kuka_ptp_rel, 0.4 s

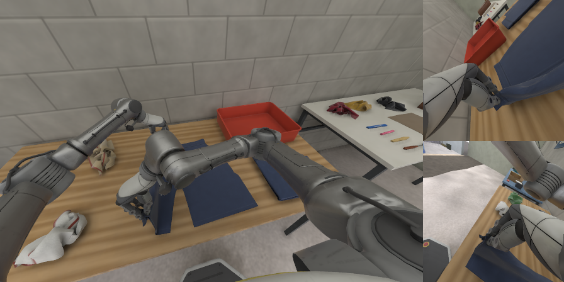R joints 63 23 -65 132 66 -70 29, 345 144 179, -18 1 -98, 1 100 1, 0, tips 17 41 135, 26 53 136, 8 52 136, -11 51 131. L joints 62 33 -46 73 84 -67 -45, 769 104 119, 14 2 -99, -13 99 0, 1, tips 17 -41 134, 24 -59 136, 6 -58 136, -11 -51 132. Torso joints 727. Base. Head -14 43. Camera 137 -19 631, 70 -18 -69, -25 -97 0

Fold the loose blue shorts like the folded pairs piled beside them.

R: PTP_REL {A1 -3.85, A2 9.38, A3 4.34, A4 5.68, A5 5.96, A6 2.72, A7 -3.70}
L: PTP_REL {A1 0.17, A2 -1.92, A3 -1.31, A4 2.15, A5 -4.64, A6 2.57, A7 4.67}
L: GRIP(0.0)
